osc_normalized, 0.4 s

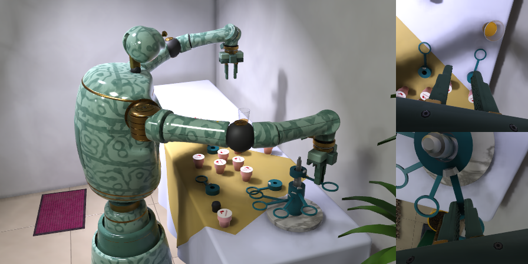R 623 -421 184, 0 0 -100, 86 51 0, 9. L 596 383 306, 0 -1 -100, 100 -9 0, 30. Base. Camera -68 -1460 928, 23 87 -43, 96 -27 -2

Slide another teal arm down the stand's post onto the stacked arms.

[-0.003, -0.001, -0.100, 0.003, 0.011, -0.014, 1.00, 0.000, 0.000, 0.000, 0.000, 0.000, 0.000, 0.45, 0.000, 0.000, 0.000]
